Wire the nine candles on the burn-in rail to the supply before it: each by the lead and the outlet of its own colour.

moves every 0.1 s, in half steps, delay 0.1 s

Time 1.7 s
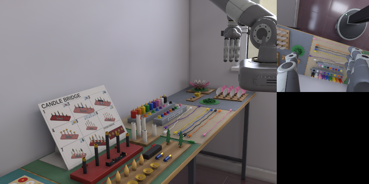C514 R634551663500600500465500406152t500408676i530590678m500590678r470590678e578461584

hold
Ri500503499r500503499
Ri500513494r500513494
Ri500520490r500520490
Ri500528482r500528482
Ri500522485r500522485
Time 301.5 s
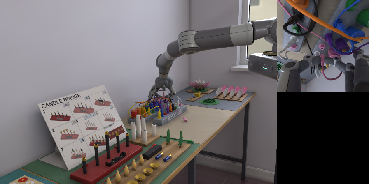C514 R536621701501593537401495514005t500484657i530598675m500512659r470595676e557522585

hold
hold
Rt500520487i500516490m500469478r500514493
Ri500519488r500519489
Ri500518488r500519489
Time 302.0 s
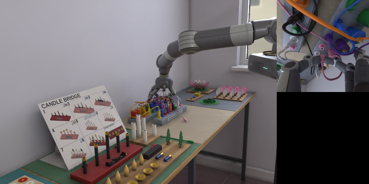C514 R536621701500593537401495514005t500484657i530605671m500512659r470601673e557523585

Ri500517487r500518487
Rr500513490
Rr500511491
hold
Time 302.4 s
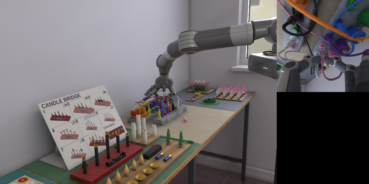C514 R536621701500593537401495514005t500484657i530625657m500512659r470622659e557523585

hold
hold
R500504498502500500500
R501506496504500499500
R501508496504500499500
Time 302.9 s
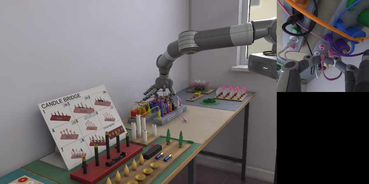C514 R536622701500593538401495514005t500484657i530625657m500512659r470626655e557523585

R500510498
R500512500
R500512500
R500510500
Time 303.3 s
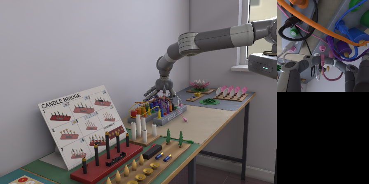C514 R536624701501592539401495514005t500484657i530625657m500512659r470626655e557525584

R500510500
R500510500
R500510498
R500512498
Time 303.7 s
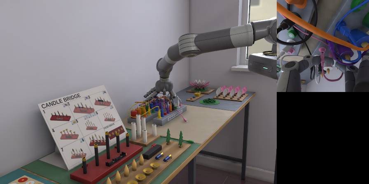C514 R536626701501592539401495514005t500484657i530625657m500512659r470626655e557526584

R502516500
R502520500
R502522502
R501524504
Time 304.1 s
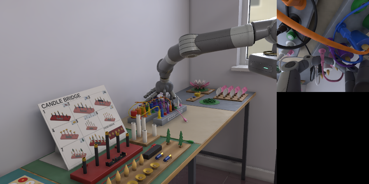C514 R536627700499592540401494513005t500484657i530625657m500512659r470626655e557527584

R501526504
R501528504
R497504504500500500500
R499502504498502498500
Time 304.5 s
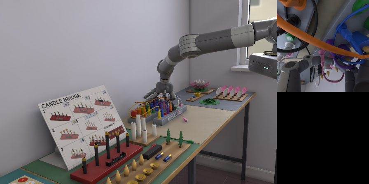C514 R536628700498591541401493512005t500484657i530626656m500512659r470626655e557527584

hold
hold
hold
hold
R501502504499504496500t500505497i500499501m500484490r500498502
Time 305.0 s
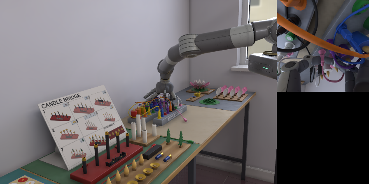C514 R536628700498592540401493512005t500484658i530626656m500512660r470626655e557527583

Rt500495500m500508500
Rt500494500i500498501m500510500
Rt500495500m500511501
Ri500498501m500511502
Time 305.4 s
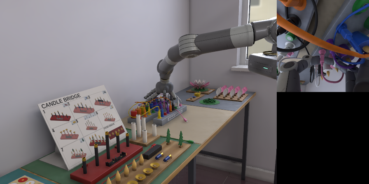C514 R536628700500592540401494513010t500480658i530626656m500513658r470625657e557527584

Rt500499500m500511503
R497500506
Rt500501501m500510504
Rm500510504
R495498505t500502501m500510505
R495496505i500500501m500511505
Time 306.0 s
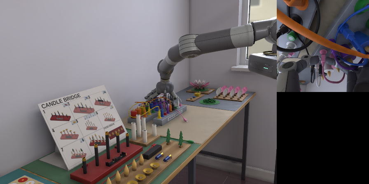C514 R537628700500592540401494513015t500478658i530624657m500517658r470625657e557527584

R495496505t500501500
R495496505m500510504
Ri500499500
Rm500507503
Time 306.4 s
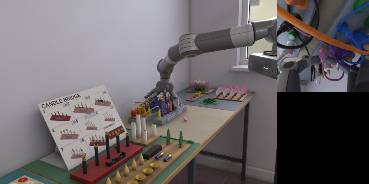C514 R537627700500592540401494513018t500479658i530625657m500521660r470625657e557526584

Ri500501499m500506503
Ri500505496
Ri500506494m500505503
Ri500503497m500504503
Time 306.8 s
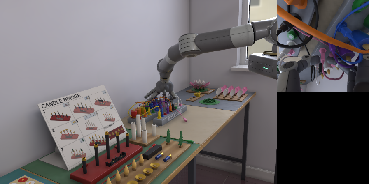C514 R536627700500592540401494513018t500479658i530623659m500521661r470625657e557526584

Rt500505500i500500499m500496501
Ri500499501m500495500
Ri500499501m500494499
Rt500499500m500494499
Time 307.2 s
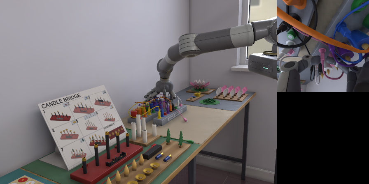C514 R536627700500592540401494513013t500482658i530625656m500518661r470625657e557526584

Rm500494499
Rm500494499
Rt500507496i500497503m500489494r500497502
Rt500515491i500493506m500478485r500494505
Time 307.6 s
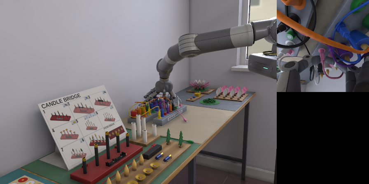C514 R535627700500592540401494513010t500481659i530625656m500515661r470625657e557526584

Rt500522486i500493506m500470477r500493506
Ri500492506r500492506
Ri500492506m500471479r500492506
R501500504i500492506r500492506
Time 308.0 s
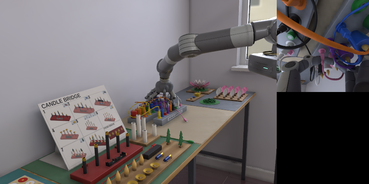C514 R536627700500592540401494513005t500484657i530619662m500512659r470618663e557526584

Ri500492506r500492505
Ri500492505r500492505
Rt500520487i500492505r500492505
Ri500492505r500492505
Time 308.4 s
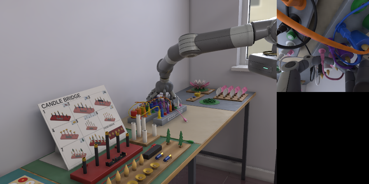C514 R536627700500592540401494513005t500484658i530615665m500512659r470608670e557526584

Ri500492505m500470479r500492505
Ri500511492r500515490
Ri500512491r500518488
Ri500512491r500518488
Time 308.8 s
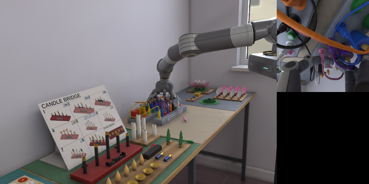C514 R536627700500592539401494513005t500484658i530614665m500512659r470602673e557526584

Ri500506494r500514489
Ri500503497
hold
Rr500503497
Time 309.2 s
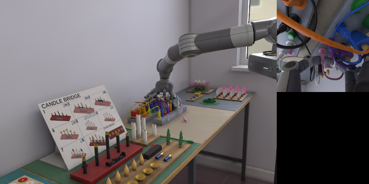C514 R536627700500592540401494513005t500484658i530625656m500512659r470623658e557526584

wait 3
R501506504
R501512504
R501518504
R501522504
R501524504
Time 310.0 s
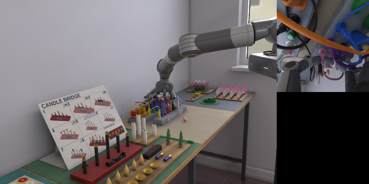C514 R536627700499592540401494513005t500484657i530626655m500512659r470624658e557527584

hold
Rr500503497
hold
R501518504t500501499i500499502m500489494r500502498
R501512504t500493500m500510501
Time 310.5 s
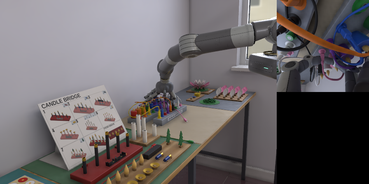C514 R536627700499591541401493512005t500484657i530626655m500512659r470624658e557527584

R501504506t500492500m500512501
R503502505t500493501m500514502
R501500504t500496501m500514504
R499502504t500500501
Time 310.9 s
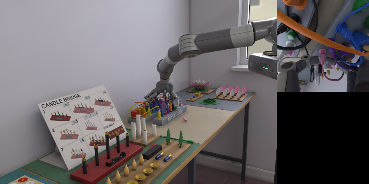C514 R536627700500592540401494513019t500476658i530625657m500518658r470623658e557526584

Ri500499500m500510503
R498500502t500502500m500509504
R496484499i500501498m500508504
R497464495499500496500i500502497
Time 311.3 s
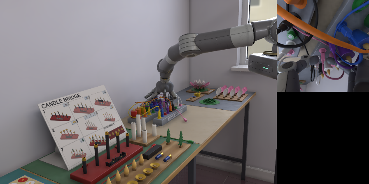C514 R536627701500592540401494514023t500477658i530621660m500523659r470623658e557526584

R498436489495500491500i500503497m500502502
R498416486491500484500i500503497m500495499
R500424490484502475500i500503497m500493498
R499438496479502466500i500503497m500493498
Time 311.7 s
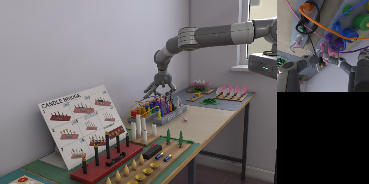C514 R536612698508593535401503513025t500478658i530619662m500526662r470623658e556518583

R500444500478502464500i500503497
R502434498479504466500i500503497
R503418496481506468500
R506402491484504475500
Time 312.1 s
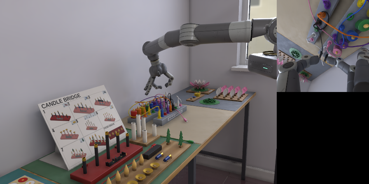C514 R536598697532593520405530513020t500478658i530616664m500520660r470623658e560514596

R511388482490502486500
R516392466496500497500
R520434453495492505500i500506495
R523478449492486509500
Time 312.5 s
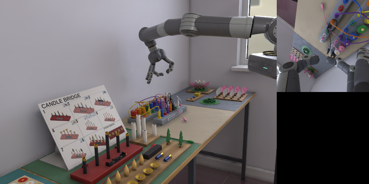C514 R539576691539591515408537511019t500478658i530616665m500520660r470623658e561503598

R524496451492484511500
R525496447492482511500i500505496e484470424
R531510434490478512500i500505496
R537530423485474516500i500505496
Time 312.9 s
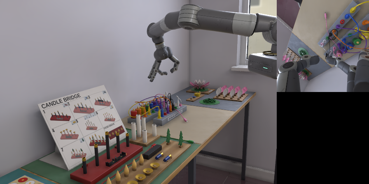C514 R544575679528595514404529495019t500478658i530620662m500520660r470623658e557494580

R540546420483472517500i500504496
R542566420481468517500
R539584424481466515500
R534596429485466514500e496514477
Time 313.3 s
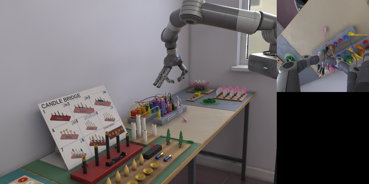C514 R553588662512599506405513470019t500478658i530624658m500520660r470623658e556487566

R531598438490470510500e493528483
R527588448492474509500e492530486
R521568461495480507500
R512546476497488504500
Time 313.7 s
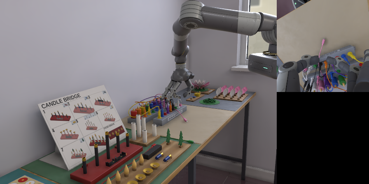C514 R559608648503600501414503450019t500478658i530624657m500520660r470623658e555492561

R506526487498494502500
R503512494500496502500
hold
hold
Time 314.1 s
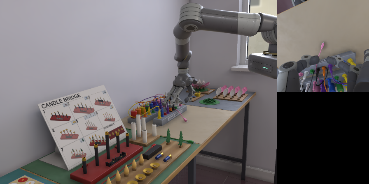C514 R560613646502600500416501445019t500478658i530624657m500520660r470623658e554495561

hold
R502514498
R505534497498500502500
R507556493497498506500
